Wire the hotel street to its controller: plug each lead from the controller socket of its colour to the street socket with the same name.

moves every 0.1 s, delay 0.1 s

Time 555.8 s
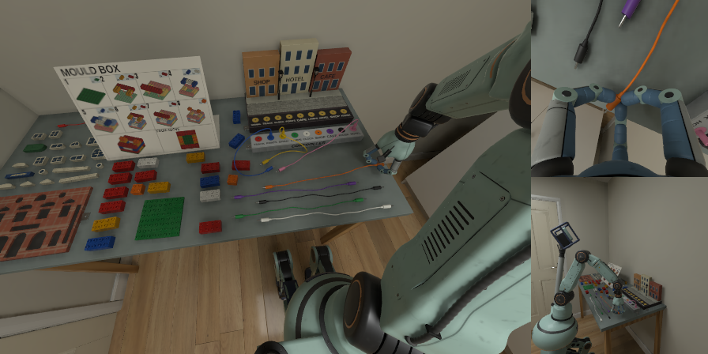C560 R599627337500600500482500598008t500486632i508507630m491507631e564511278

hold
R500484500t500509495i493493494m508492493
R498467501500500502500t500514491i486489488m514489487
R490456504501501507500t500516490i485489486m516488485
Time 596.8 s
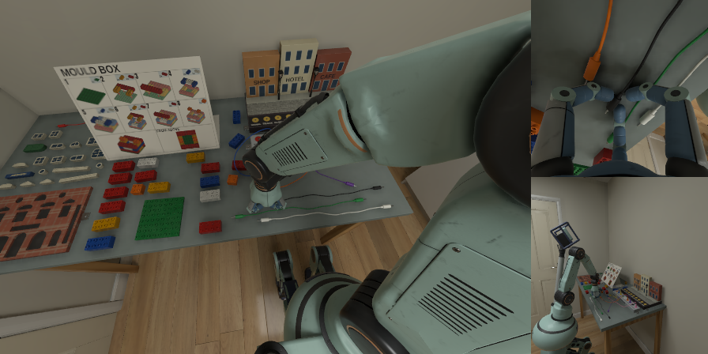C560 R501636305499600500512500401018t500484633i515509633m485509633e541507265

Rt500502498i496498497m504497497
Rt500504497i494496496m506496496
Rt500505498i493496496m507496496
R500497500
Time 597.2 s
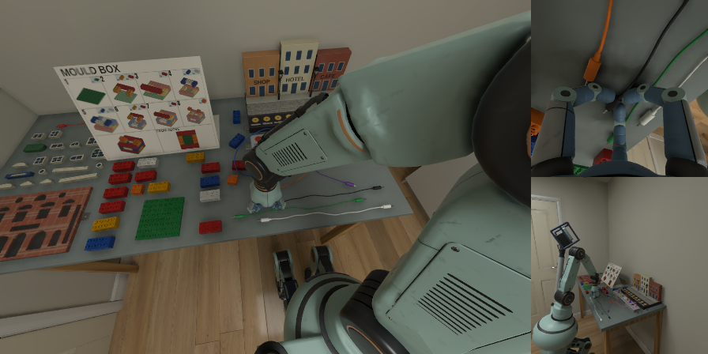C560 R501636305500600500512500401012t500485631i511507631m488507631e541507266

R500492500t500505498
R500489500
R500487500m503496498
R500485500
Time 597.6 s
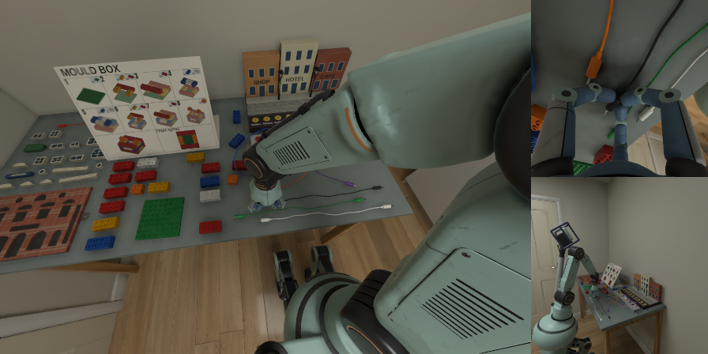C560 R501633305500600500512500401008t500485632i508507629m491508630e543506264

R500484500
R500490500
hold
hold
